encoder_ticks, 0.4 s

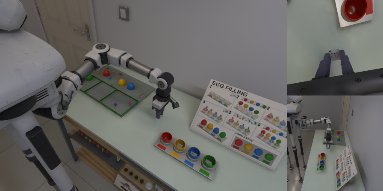R joints -18 99 93 109 83 85 -1, 623 -285 93, 0 0 -100, -100 0 0, 23. Torso joints 631. Base. Camera 43 -550 761, 64 41 -65, 58 -82 5
1848,3171,3101,3283,2990,3016,2042,23,631,0,0,2048

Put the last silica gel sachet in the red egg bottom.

1998,3167,3117,3258,2995,3004,1912,20,631,0,0,2048
